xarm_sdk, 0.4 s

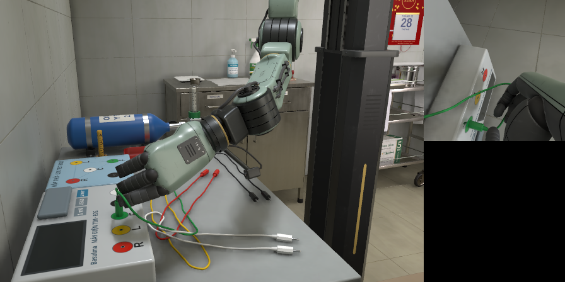R 487 400 118, 75 -43 -51, 50 87 0, 10, tips 22 36 128, 24 76 131, 8 53 89, -14 48 80. Base. Camera 435 1000 385, -15 -95 -29, -99 15 0
arm.set_servo_cartesian([486.7, 399.5, 118.1, 180.0, 59.6, 150.1])
arm.set_gripper_position(72)
arm.move_thumb(22.2, 35.6, 128.4)
arm.move_index(23.7, 76.3, 130.6)
arm.move_middle(7.5, 52.6, 89.5)
arm.move_ring(-13.5, 48.4, 79.8)
base.move(0.0, 0.0, 0.0)

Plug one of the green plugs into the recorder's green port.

arm.set_servo_cartesian([472.8, 405.5, 126.3, 180.0, 59.7, 149.8])
arm.set_gripper_position(74)
arm.move_thumb(22.3, 35.4, 128.5)
arm.move_index(23.6, 76.6, 130.6)
arm.move_middle(7.2, 53.0, 89.8)
arm.move_ring(-13.4, 48.1, 80.3)
base.move(0.1, 0.0, 0.0)
